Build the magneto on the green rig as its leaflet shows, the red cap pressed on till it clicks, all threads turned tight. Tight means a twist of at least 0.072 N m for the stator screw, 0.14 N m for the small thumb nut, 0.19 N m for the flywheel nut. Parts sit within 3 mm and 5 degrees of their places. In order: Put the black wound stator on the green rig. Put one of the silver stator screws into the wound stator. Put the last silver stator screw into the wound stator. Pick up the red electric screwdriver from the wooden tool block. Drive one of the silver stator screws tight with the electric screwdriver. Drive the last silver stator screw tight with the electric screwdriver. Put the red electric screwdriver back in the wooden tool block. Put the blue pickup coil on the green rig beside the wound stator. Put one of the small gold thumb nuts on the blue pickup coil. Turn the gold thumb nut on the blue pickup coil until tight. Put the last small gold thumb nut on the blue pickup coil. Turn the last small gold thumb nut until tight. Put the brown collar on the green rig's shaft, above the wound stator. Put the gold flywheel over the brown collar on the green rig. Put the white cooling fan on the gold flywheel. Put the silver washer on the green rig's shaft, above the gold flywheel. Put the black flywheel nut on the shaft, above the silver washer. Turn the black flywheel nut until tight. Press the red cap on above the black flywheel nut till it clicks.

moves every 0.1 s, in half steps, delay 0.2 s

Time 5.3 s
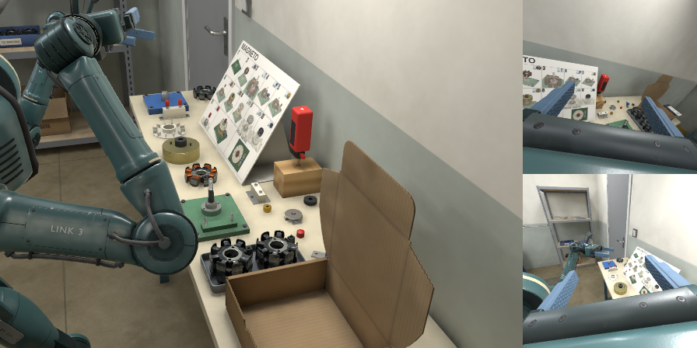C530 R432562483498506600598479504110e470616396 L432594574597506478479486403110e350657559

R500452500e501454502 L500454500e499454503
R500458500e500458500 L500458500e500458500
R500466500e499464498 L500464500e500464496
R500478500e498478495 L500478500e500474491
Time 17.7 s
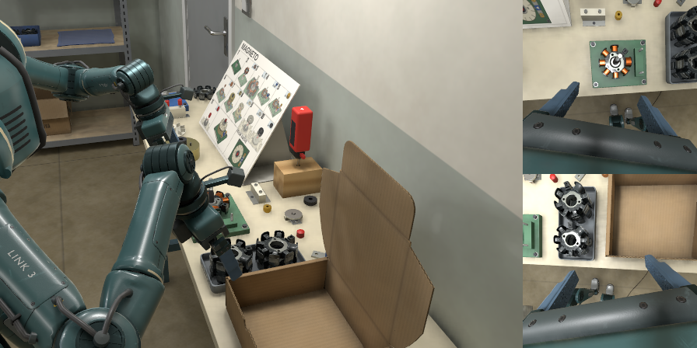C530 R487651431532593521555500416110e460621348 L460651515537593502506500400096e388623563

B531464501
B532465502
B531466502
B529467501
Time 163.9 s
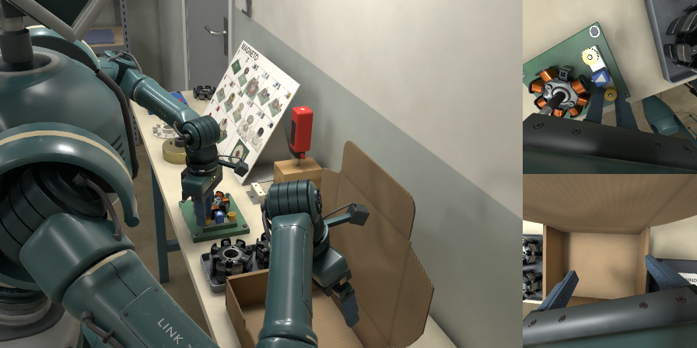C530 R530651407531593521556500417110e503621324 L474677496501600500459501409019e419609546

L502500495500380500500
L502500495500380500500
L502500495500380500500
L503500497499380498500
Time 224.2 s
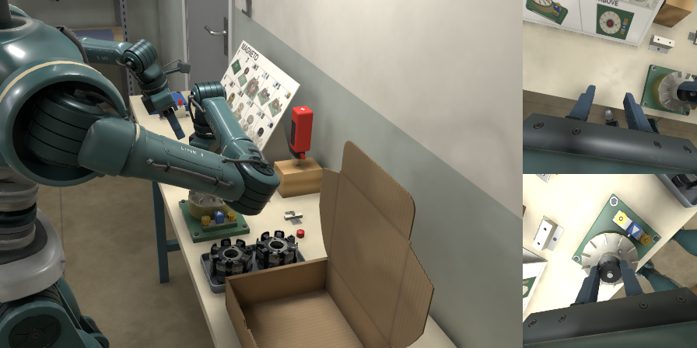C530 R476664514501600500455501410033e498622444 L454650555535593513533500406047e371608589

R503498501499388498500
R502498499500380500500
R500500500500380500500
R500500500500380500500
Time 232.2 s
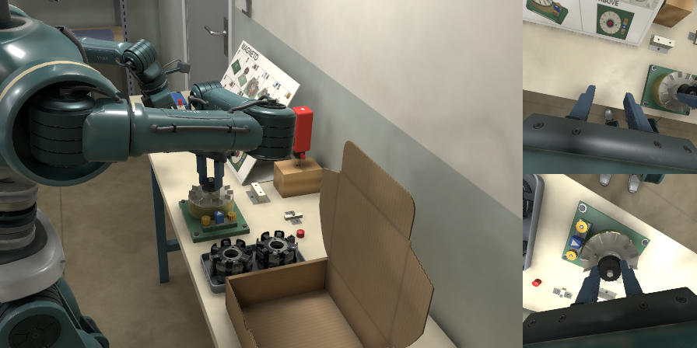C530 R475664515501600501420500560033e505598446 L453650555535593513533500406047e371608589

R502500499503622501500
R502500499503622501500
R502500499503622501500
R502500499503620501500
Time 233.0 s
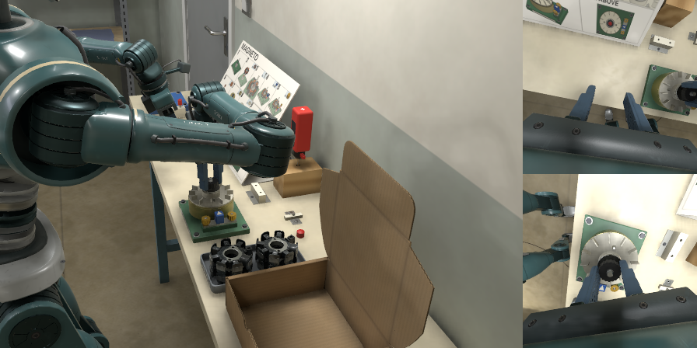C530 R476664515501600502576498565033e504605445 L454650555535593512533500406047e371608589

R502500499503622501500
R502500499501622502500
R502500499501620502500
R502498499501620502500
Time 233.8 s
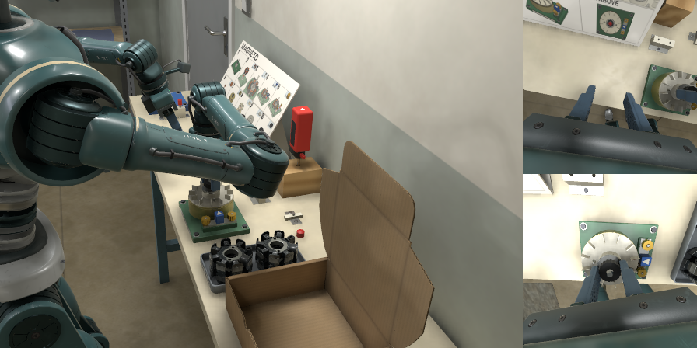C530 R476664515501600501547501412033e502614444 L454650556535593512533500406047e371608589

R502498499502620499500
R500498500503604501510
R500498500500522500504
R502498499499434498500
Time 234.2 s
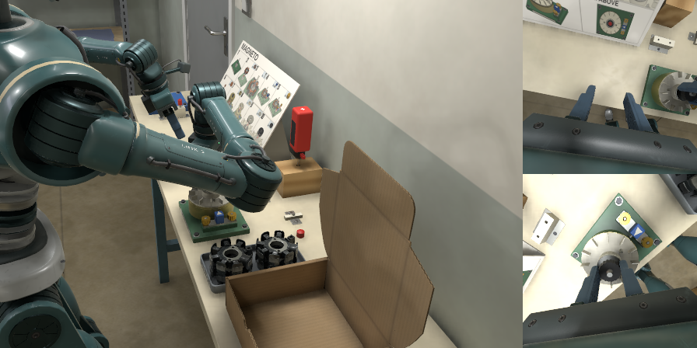C530 R476664515501600501462502408033e499621443 L454650556535593512533500406047e371608589

R501500502499390498500
R500500500500380500500
R500500500500380500500
R500500500499380498500
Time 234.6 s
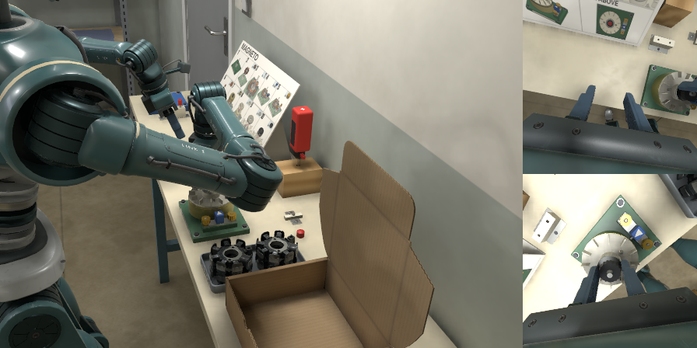C530 R476664515502600501485502401037e500619443 L454650555535593513533500406047e371608589

R500500500497380499500
R500500500497380499500
R500500500499380498500
R500500500499380498500
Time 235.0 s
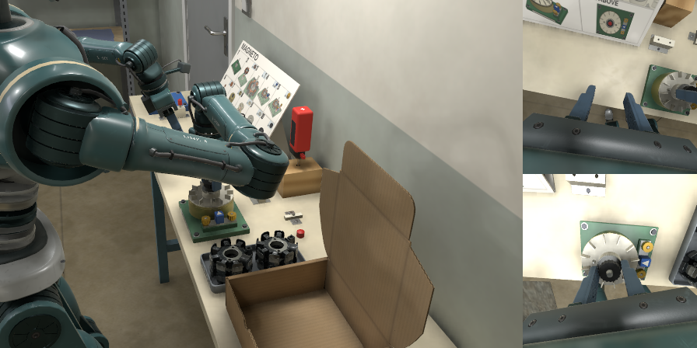C530 R476664515501600501568500426037e502613444 L454650555535593513533500406047e371608589

R500500500499380498500
R500500500498380501500
R499500498498378501500
R500498500499380498500
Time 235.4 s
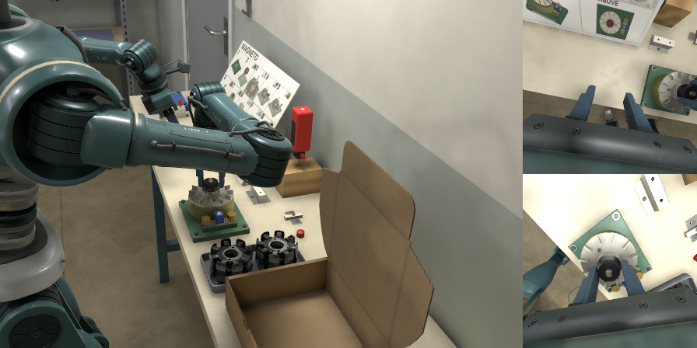C530 R476664515502600502600498506037e504608444 L454650555535593513533500406047e371608589

R500500500499380498500
R501500502499380498500
R500500500497380499500
R500498500497380499500
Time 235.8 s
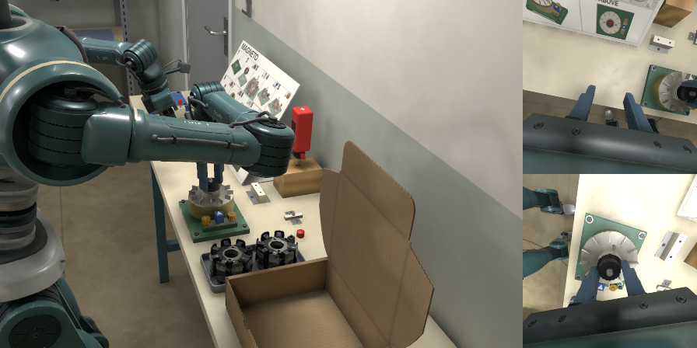C530 R476664515501600502558498582037e505604445 L454650555535593513533500406047e371608589

R500500500499380498500
R500500500499380498500
R500500500497380499500
R500500500497380499500
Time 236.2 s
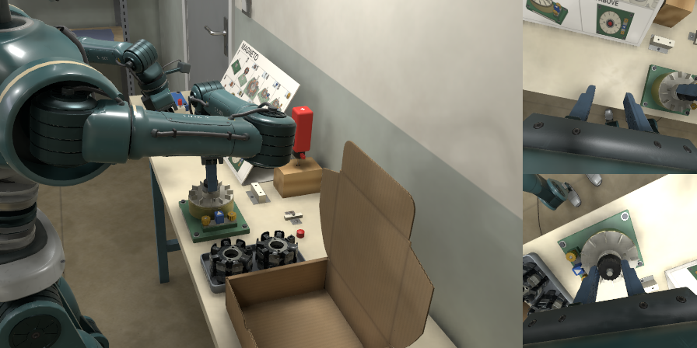C530 R476664515502600502473499596037e505600445 L454650555535593513533500406047e371608589

R501500502497380499500
R500500500497388499500
R500500500500428500500
hold
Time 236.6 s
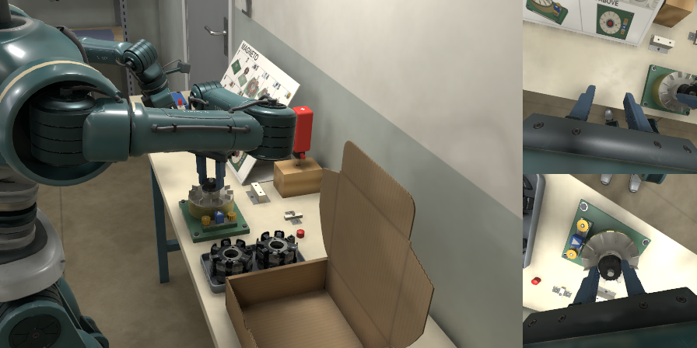C530 R476664515501600501408501540037e505597446 L454650555535593513533500406047e371608589

R502500499500496500500
hold
hold
R500500500500550500489
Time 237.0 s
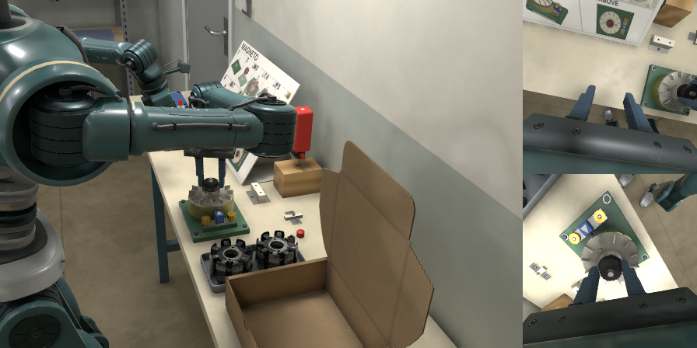C530 R476664515501600502400501509037e506596446 L454650555535593513533500406047e371608589

R498500501501600502500
R498500501501620502500
R502500499500622500500
R502500499501622502500
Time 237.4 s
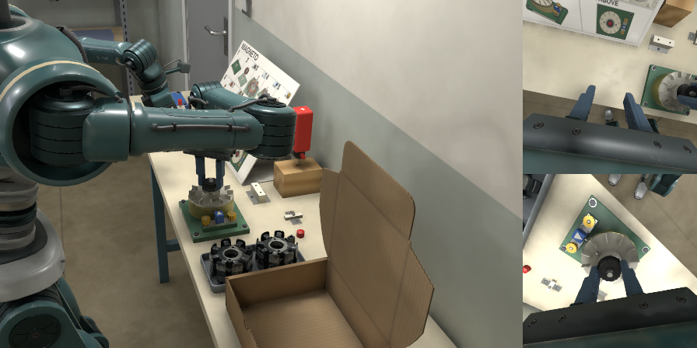C530 R475664515501600501410500543033e505597446 L454650555535593513533500406047e371608589

R502500499503620501500
R502500499502620499504
R502500499502620499500
R502500499503622501500
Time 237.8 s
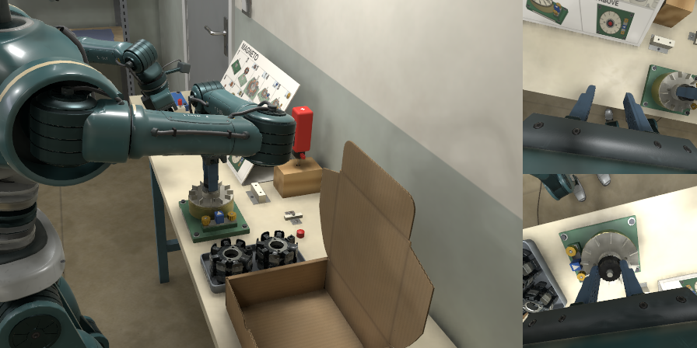C530 R475664515501600501477499597033e505600446 L454650556535593512533500406047e371608589

R502500499503622501500
R502500499502620499500
R502500499502620499500
R502500499502620499500
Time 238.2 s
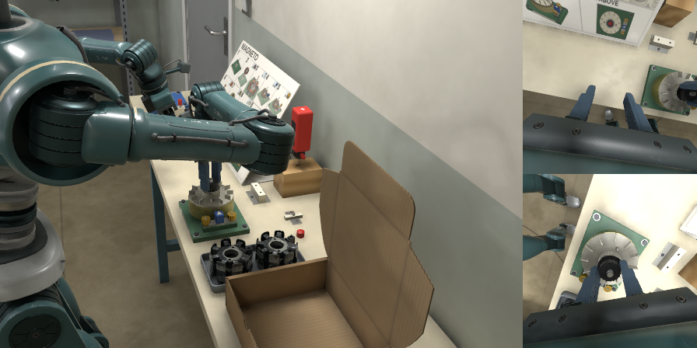C530 R475664515501600501561499579033e505604445 L454650555535593512533500406047e371608589

R500500500502620499500
R500500500500620500500
R500500500501620502500
R500500500503620501500
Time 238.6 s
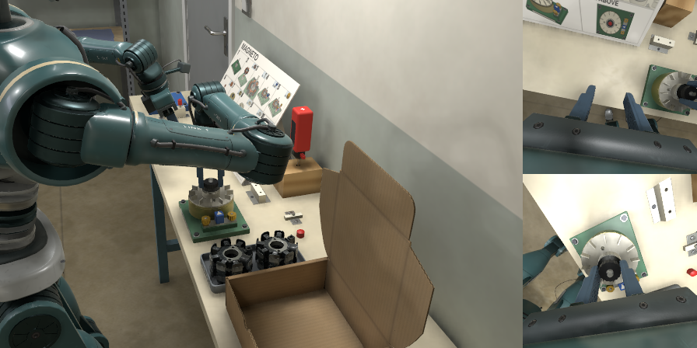C530 R476664515501600501600499502033e504608445 L454650555535593512533500406047e371608589

R500500500502620499500
R500500500501620502500
R500500500501620502500
R500500500503620501500
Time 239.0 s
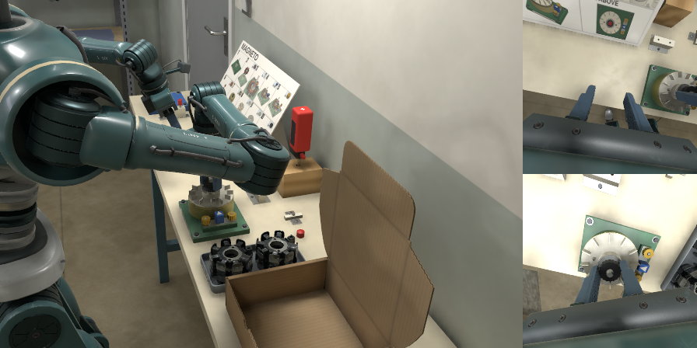C530 R476664515501600501565500424033e502613444 L454650555535593512533500406047e371608589

R500500500503620501500
R498500501503620501500
R498500501500604500510
R498498501500522500504
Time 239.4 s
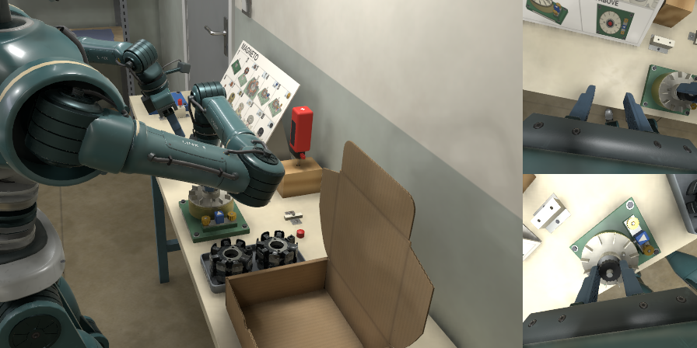C530 R476664515501600501482501402033e500618444 L454650555535593512533500406047e371608589

R500500500500434500500
R502500499500388500500
R502500499500380500500
R500500500500380500500
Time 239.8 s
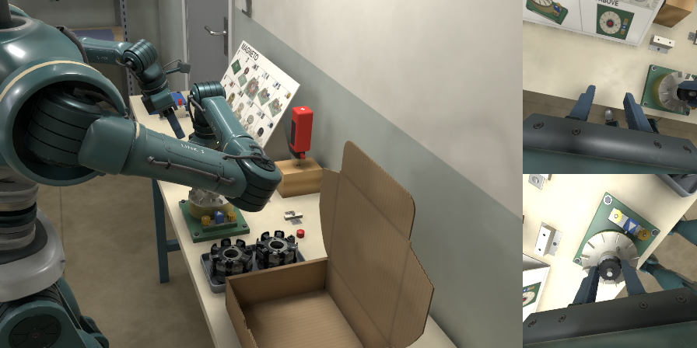C530 R476664515501600501463501407037e499619444 L454650555535593513533500406047e371608589

R500500500499380498500
R500500500499380498500
R499500498498380501500
R500500500498380501500
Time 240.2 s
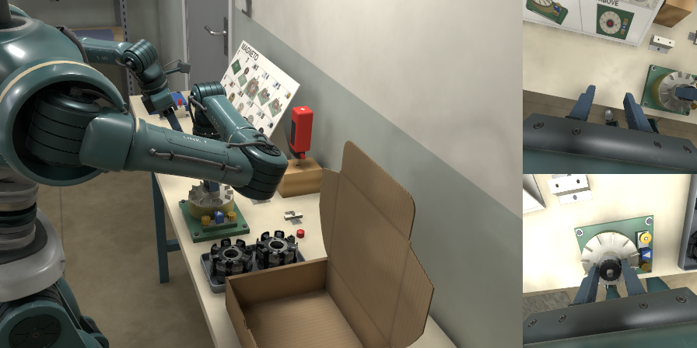C530 R476664515501600501549500413037e502614444 L454650555535593513533500406047e371608589

R501498502500380500500
R500500500499380498500
R499500498499380498500
R500500500500380500500
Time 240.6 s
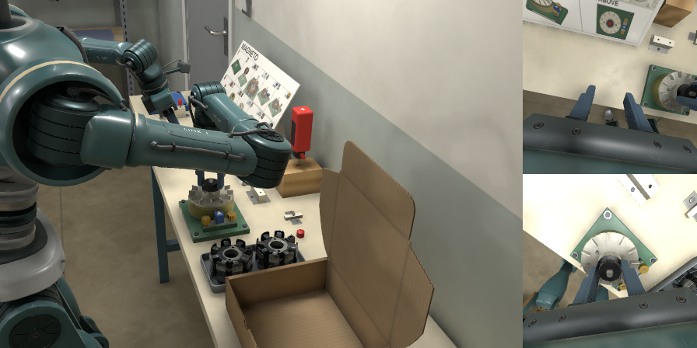C530 R476664515501600501599499484037e503609445 L454650555535593513533500406047e371608589

R500500500498380501500
R502500499497380499500
R500500500500380500500
R500500500500380500500
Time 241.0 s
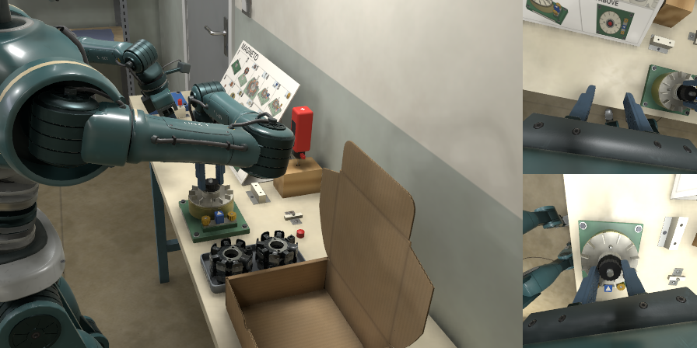C530 R476664515501600501575499566037e504604445 L454650555535593513533500406047e371608589

R500498500499380498500
R500500500499380498500
R501500502497380499500
R500500500497380499500
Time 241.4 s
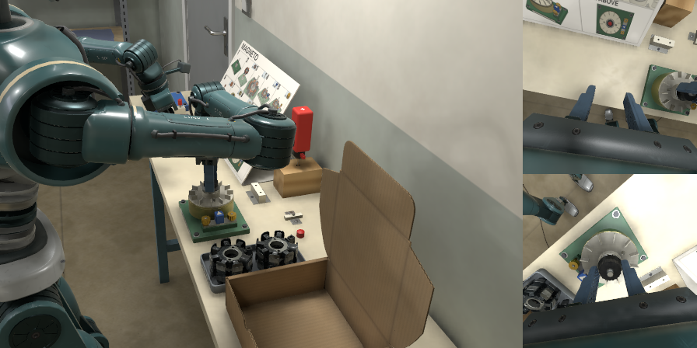C530 R476664514501600501496499600037e505601445 L454650555535593513533500406047e371608589

R500500500498380501500
R500500500498380501500
R500500500499396498489
R500498500500478500500
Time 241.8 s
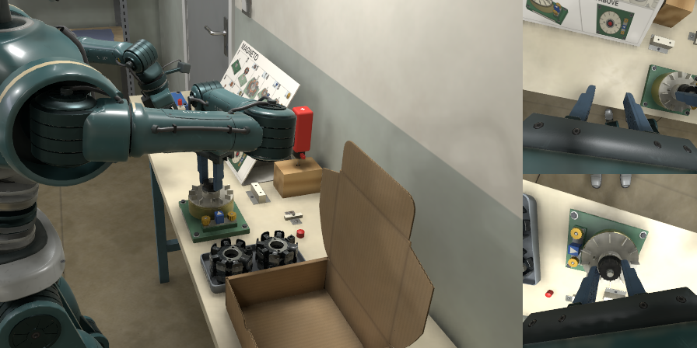C530 R476664515501600501420500560037e505598446 L454650555535593513533500406047e371608589

R500500500500566500500
R502500499501612502500
R502500499503620501500
R502500499502622499500
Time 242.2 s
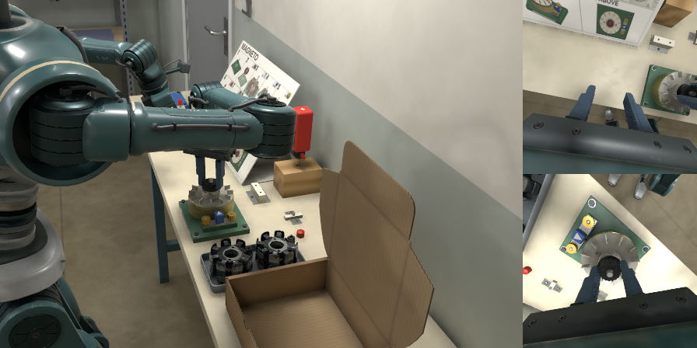C530 R475664515501600501410501543033e505597447 L454650555535593512533500406047e371608589

R502500499500622500500
R502500499501620502500
R502500499503620501500
R502500499502620499500
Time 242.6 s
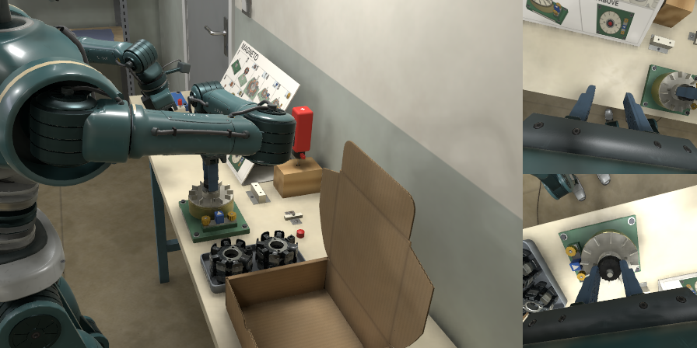C530 R475664515501600501477500597033e505600446 L454650556535593512533500406047e371608589

R500500500502620499500
R500500500503620501500
R500500500503620501500
R500500500502620499500
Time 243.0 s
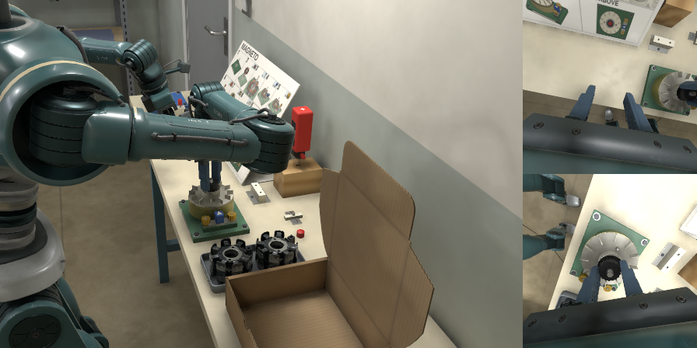C530 R476664515501600501561499579033e505604445 L454650555535593512533500406047e371608589

R500500500500620500500
R500500500501622502500
R500500500502620499500
R500500500502620499500
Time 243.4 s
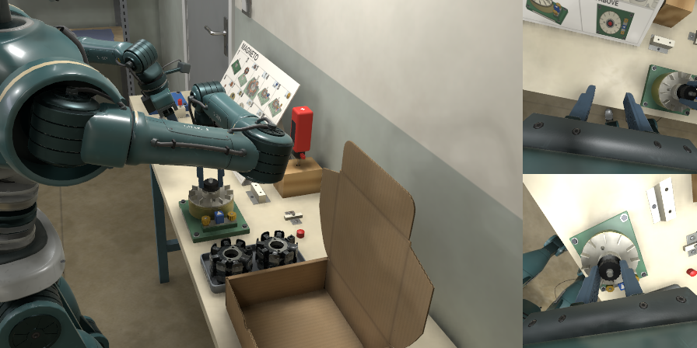C530 R476664515501600501600499503033e504608445 L454650555535593512533500406047e371608589

R500498500501620502500
R500498500501620502500
R500498500503620501500
R500498500502622499500
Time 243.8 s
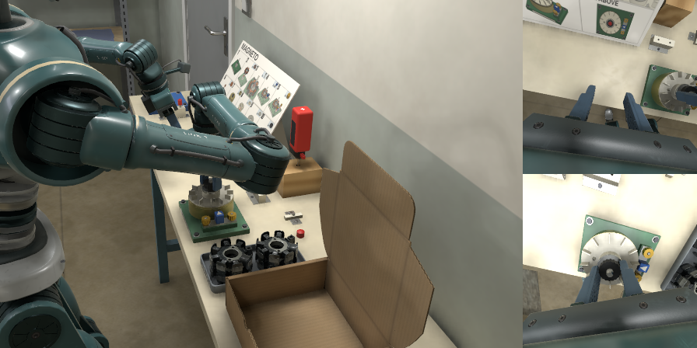C530 R476664515501600501565500424033e502612444 L454650555535593512533500406047e371608589

R500498500500620500500
R500498500501620502500
R500498500503612501500
R500498500502572499500
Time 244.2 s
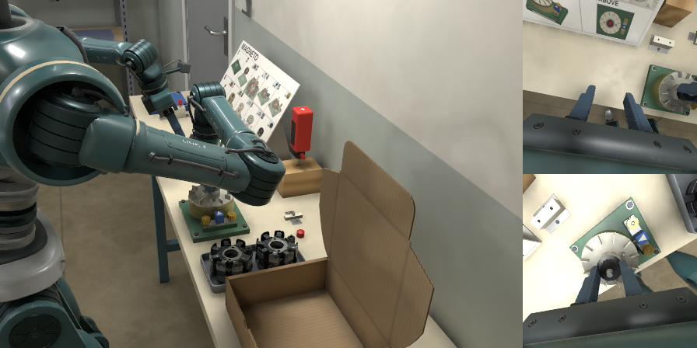C530 R476664515501600501482501402033e500618444 L454650555535593512533500406047e371608589

hold
R498498501500504500500
hold
R500498500500492500510
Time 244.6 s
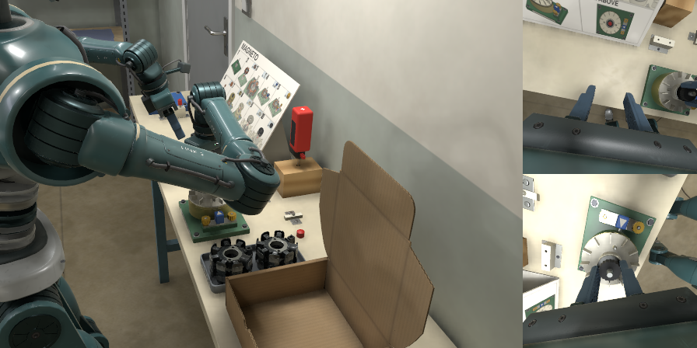C530 R476664515501600501434502425032e498621444 L454650555535593512533500406047e371608589

R498498501501450502504
R498500501501406502500
R500502500500384500500
R501500497499380498500
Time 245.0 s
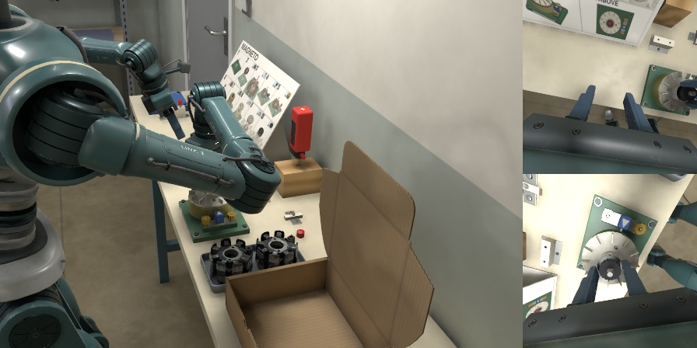C530 R476664515501600501445501416037e499620444 L454650555535593513533500406047e371608589

R502500499499380498500
R500500500500380500500
R500500500500380500500
R500500500499380498500
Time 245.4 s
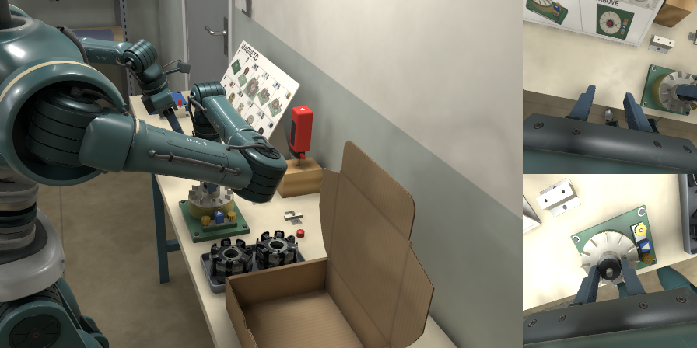C530 R476664515501600501529501404036e501615444 L454650555535593513533500406047e371608589

R500500500499380498500
R500498500500380500500
R502500499500380500500
R500500500499380498500
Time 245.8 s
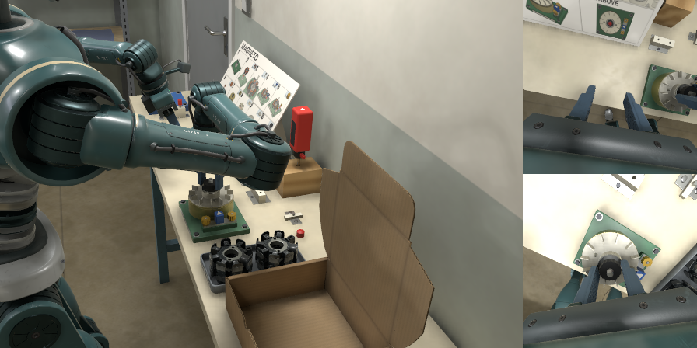C530 R475664515501600501593500462036e503610444 L454650555535593513533500406047e371608589

R500498500499380498500
R498500501500380500500
R500500500500380500500
R500500500500380500500
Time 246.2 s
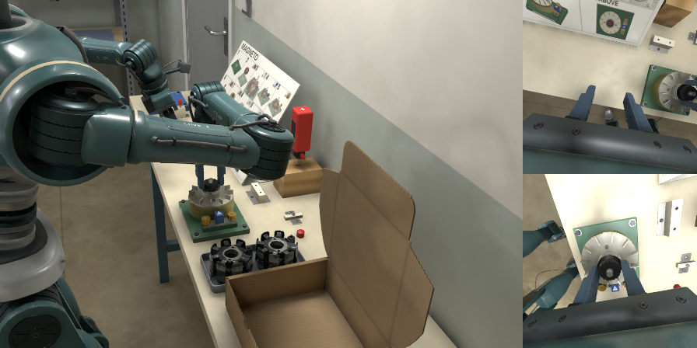C530 R475664515501600501588499548036e504605445 L454650555535593513533500406047e371608589

R500500500499380498500
R500500500499380498500
R500500500499378498500
R500500500500380500500
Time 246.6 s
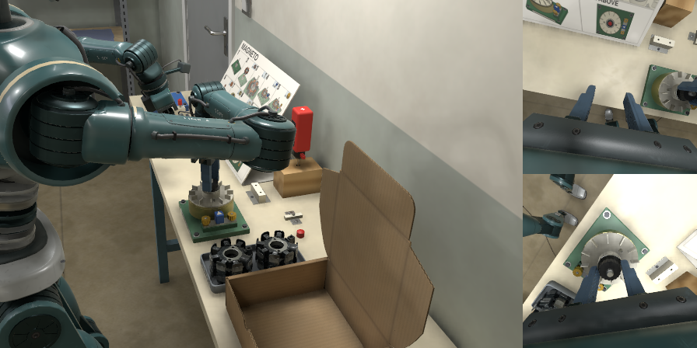C530 R476664515501600502518498598036e505602445 L454650555535593513533500406047e371608589

R500500500500380500500
R502500499499380498500
R500498500499380498500
R500500500499396498489
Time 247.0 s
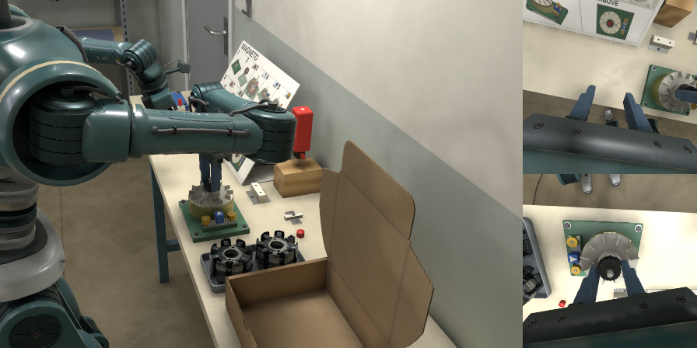C530 R475664515500600502435499576036e505599446 L454650555535593513533500406047e371608589

R501500502500478500500
R500500500501568502500
R500500500501612502500
R500500500501620502500
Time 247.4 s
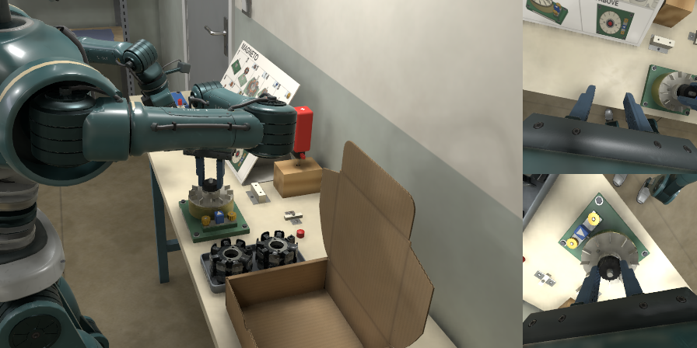C530 R475664515500600502403500526033e506597446 L454650555535593513533500406047e371608589

R500500500501620502500
R500500500501620502504
R500500500501620502500
R500500500502620504500
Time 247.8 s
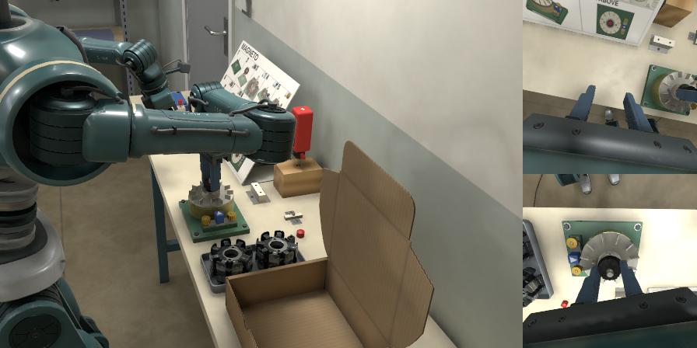C530 R475664515501600501456499590032e505599446 L454650555535593512533500406047e371608589

R500500500503620501500
R500500500503622501500
R500500500503620501500
R500500500501620502500
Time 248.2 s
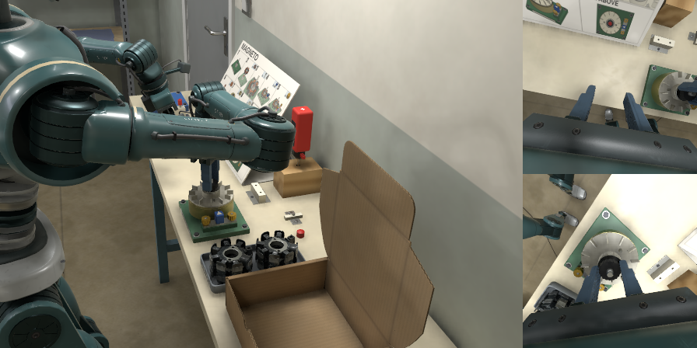C530 R475664515500600501542499591032e505603445 L454650555535593512533500406047e371608589

R500498500501620502500
R500498500500620500500
R500498500500620500500
R500498500501620502500
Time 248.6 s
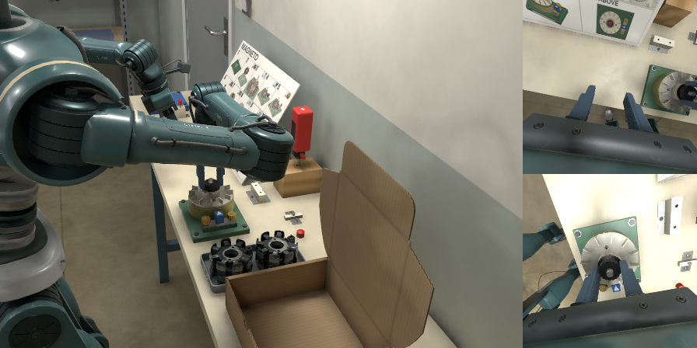C530 R476664515500600501597499525032e504607444 L454650555535593512533500406047e371608589

R500498500501622502500
R500500500501618502500
R500500500500468500500
hold
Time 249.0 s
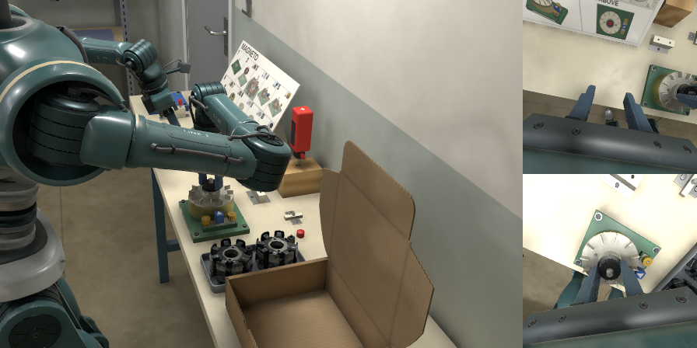C530 R476664515500600501581501441034e503611444 L454650555535593513533500406047e371608589

hold
hold
hold
R499502498500520500490
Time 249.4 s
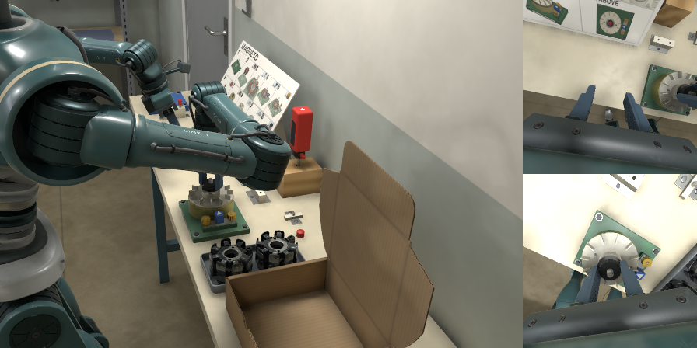C530 R476664515500600501588500453033e503610444 L454650556535593512533500406047e371608589

R498502496500540500500
R499502498500548500500
R500502500500546500500
R502502499500530500500
